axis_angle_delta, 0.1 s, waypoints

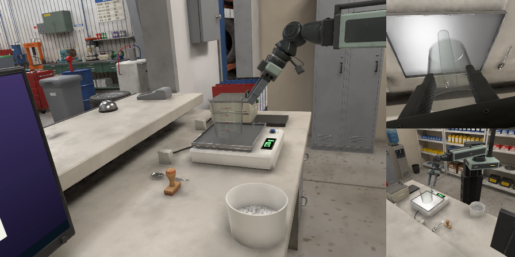R 384 -577 212, 50 -30 -81, 52 85 0, 50. Camera 939 320 450, -32 -90 -30, -93 36 -9

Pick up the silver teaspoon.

position: 0.0 0.0 4.3; rotation: 0.19 0.71 -0.68 0.9
